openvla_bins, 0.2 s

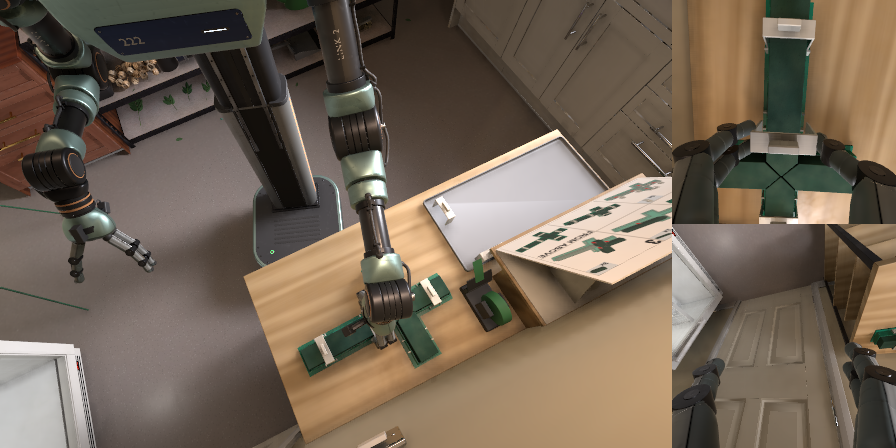R -479 99 750, 12 84 52, 98 -19 8, 126, tips 0 -75 146, 12 74 147, -12 74 147. L 84 228 811, -2 41 91, -45 -82 36, 60, tips 0 39 145, 12 -39 146, -12 -39 147. Base. Camera 943, -7 -36 -93

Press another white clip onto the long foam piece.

128 128 128 128 128 128 255 128 128 128 128 128 128 128 128 128 129 132 138 128 128 128 93 128 128 128 128 128 128 128 128 128 128 128 128
